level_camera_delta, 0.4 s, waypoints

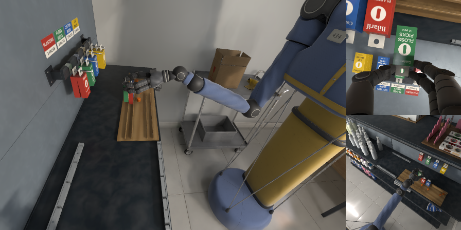R -168 409 722, -96 25 -12, 15 10 -98, 35, tips 0 -29 176, 15 32 178, -15 24 177. Base. Camera 583, 9 63 77, 99 -14 0

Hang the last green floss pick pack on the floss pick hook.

R446422492498500499485t500506498i500491498m500500500 B500500500
